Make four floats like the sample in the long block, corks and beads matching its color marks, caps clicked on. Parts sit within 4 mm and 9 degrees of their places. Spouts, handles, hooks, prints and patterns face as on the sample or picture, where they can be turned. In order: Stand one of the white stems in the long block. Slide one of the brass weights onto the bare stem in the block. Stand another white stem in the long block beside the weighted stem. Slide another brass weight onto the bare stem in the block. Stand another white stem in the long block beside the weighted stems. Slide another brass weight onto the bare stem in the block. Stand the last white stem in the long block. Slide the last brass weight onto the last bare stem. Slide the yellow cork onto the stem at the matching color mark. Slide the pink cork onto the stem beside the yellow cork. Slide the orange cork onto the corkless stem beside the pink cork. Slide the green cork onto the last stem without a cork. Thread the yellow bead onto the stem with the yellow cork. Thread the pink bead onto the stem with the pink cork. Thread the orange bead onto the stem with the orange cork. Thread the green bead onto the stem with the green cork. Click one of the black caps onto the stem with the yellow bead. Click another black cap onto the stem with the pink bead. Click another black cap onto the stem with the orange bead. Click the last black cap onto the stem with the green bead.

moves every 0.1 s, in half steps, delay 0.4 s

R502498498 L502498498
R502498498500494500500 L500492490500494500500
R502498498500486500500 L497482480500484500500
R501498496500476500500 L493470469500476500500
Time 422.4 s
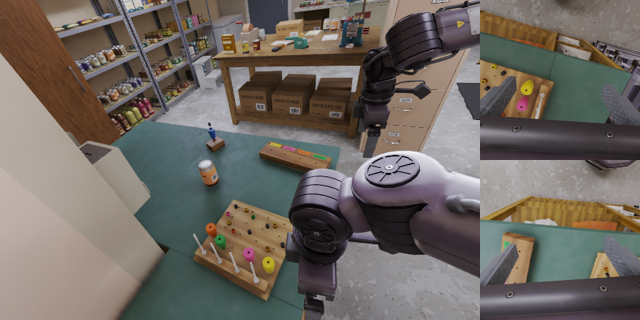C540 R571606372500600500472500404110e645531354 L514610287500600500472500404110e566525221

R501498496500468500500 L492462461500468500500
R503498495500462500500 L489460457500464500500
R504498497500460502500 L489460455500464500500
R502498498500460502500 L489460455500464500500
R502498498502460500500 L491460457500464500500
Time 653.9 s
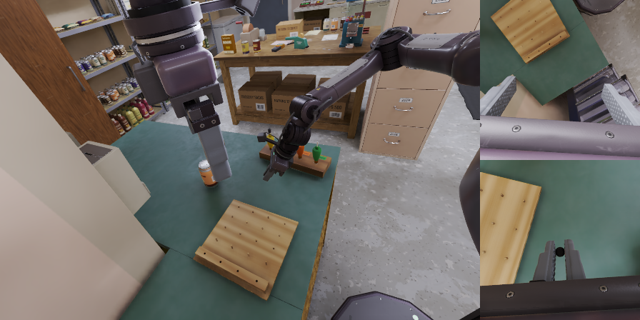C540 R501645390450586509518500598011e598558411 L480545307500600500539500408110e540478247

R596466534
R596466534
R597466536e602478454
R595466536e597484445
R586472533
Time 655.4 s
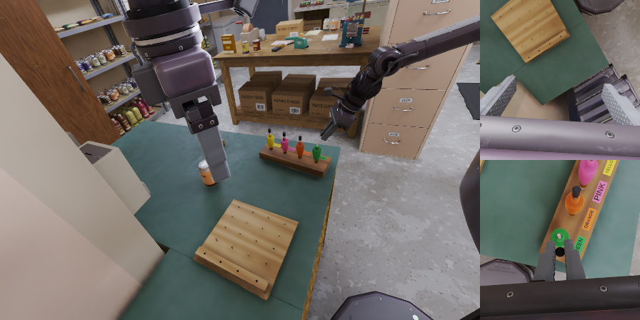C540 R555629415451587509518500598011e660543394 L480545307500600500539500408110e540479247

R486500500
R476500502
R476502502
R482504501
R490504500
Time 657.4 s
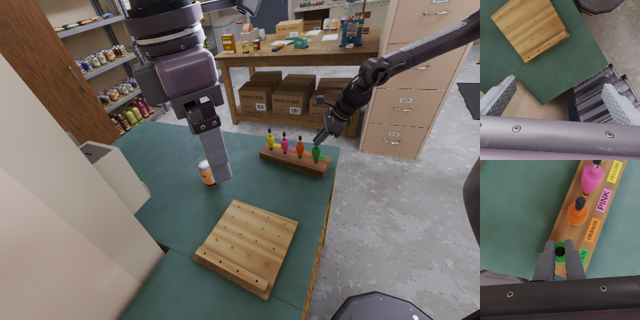C540 R549634416449585510518499598012e653544400 L481545306500600500539500408110e540479247

R506492497
R506482497e506506497
R503476495
R503478493
R503484495
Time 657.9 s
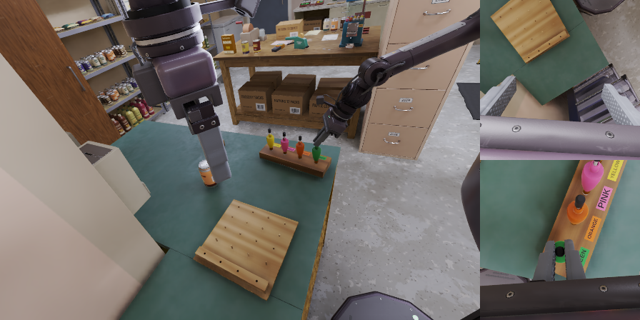C540 R550635416450586509518500598011e653544400 L480545307500600500539500408110e540479247

hold
hold
hold
R502498498
hold
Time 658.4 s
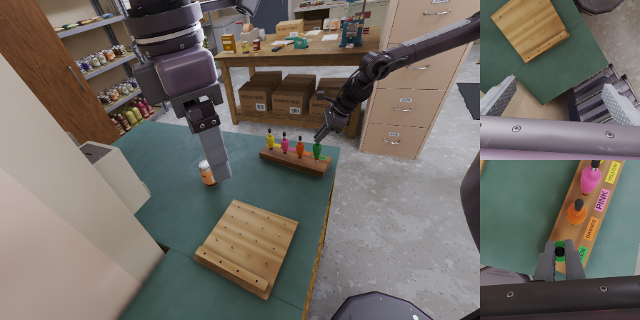C540 R550630415450586509518500598011e655545399 L480545306500600500539500408110e540479247

hold
hold
R502506498
R502516498
R502518498
R504514497500500500511
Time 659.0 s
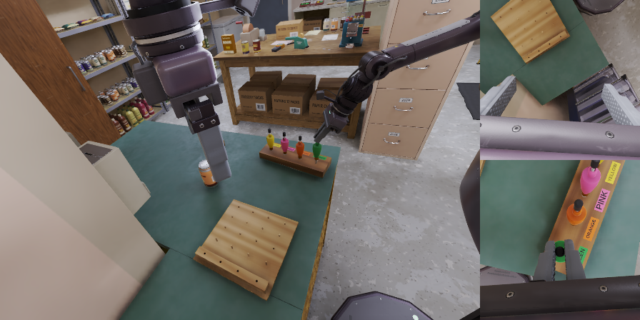C540 R550631416450586509518500598011e654545399 L480545307500600500539500408110e540479247

R502506498
hold
R501500496
hold
R502498498
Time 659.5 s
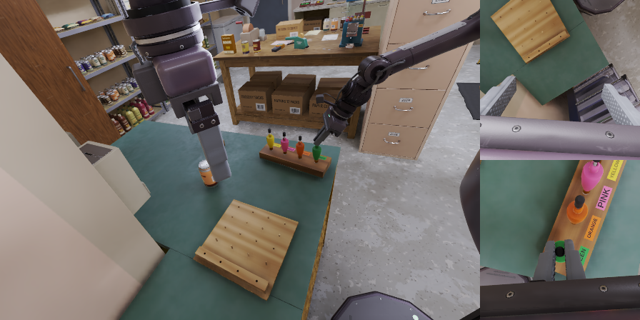C540 R550634416450586509518500598011e653545399 L480545307500600500539500408110e540479247

hold
hold
hold
R508478497
R514454498
R520434501
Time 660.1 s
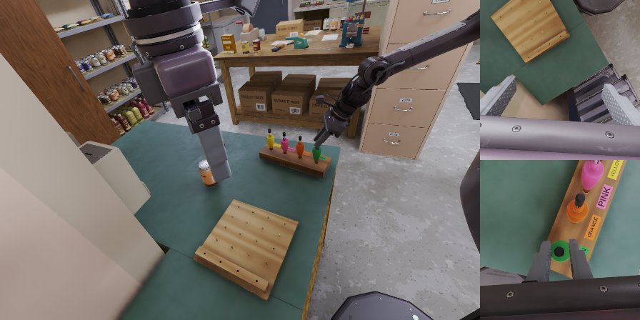C540 R550635416450586509518500598022e653545399 L480545307500600500539500408110e540479247

R523428507500500500540
R519442507500500500540e522504482
R513460508500500500540
R507476505500498500540
R503486504500500500540
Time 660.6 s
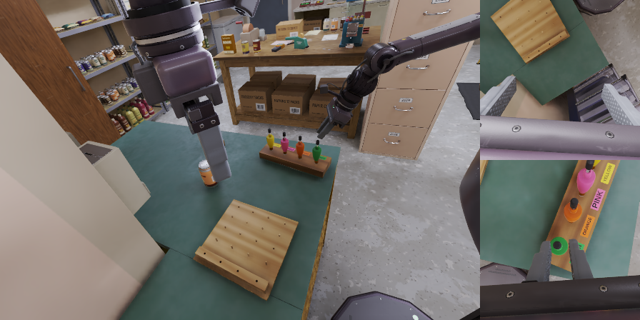C540 R553624416450586509518500598022e658543396 L480545307500600500539500408110e540479247

R502492500500500500540
R501496496500500500540
R501498496500500500540
R501500496500500500531
R502500498
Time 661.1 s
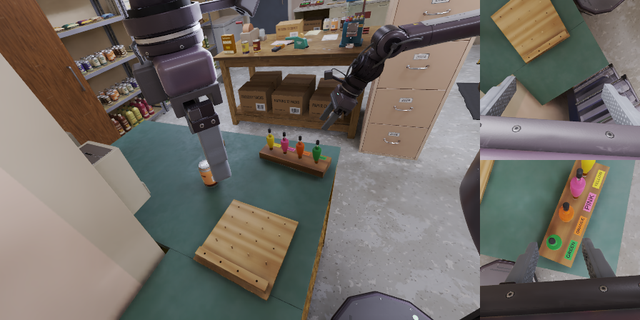C540 R556616419450586509518500598062e662544393 L480545307500600500539500408110e540479247

hold
hold
hold
hold
hold
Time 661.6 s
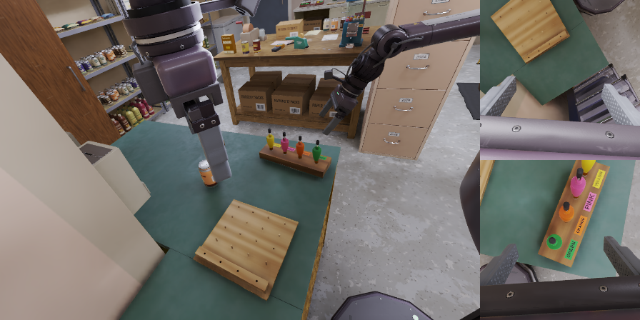C540 R556616418450586508517500598110e662544393 L480545307500600500539500408110e540479247

R501498496
hold
hold
hold
hold
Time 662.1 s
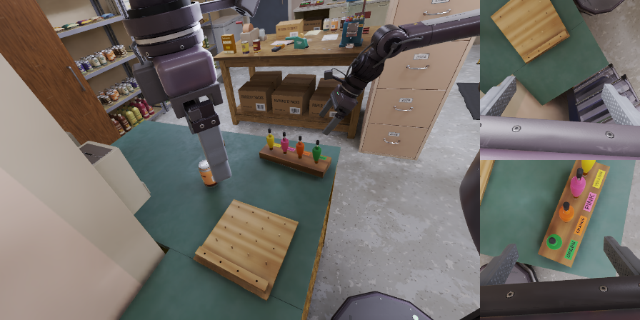C540 R556616418450586508517500598110e662544393 L480545307500600500539500408110e540479247

hold
hold
hold
hold
hold
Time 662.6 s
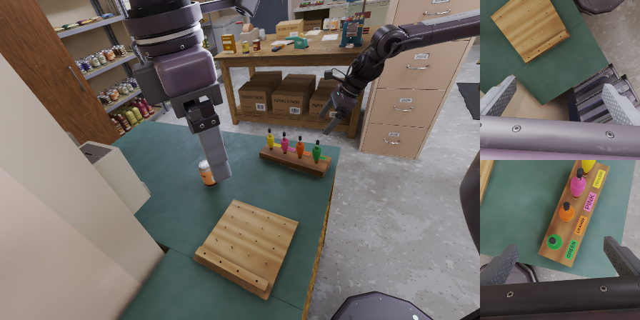C540 R556616418450586508517500598110e662544393 L480545307500600500539500408110e540479247

done
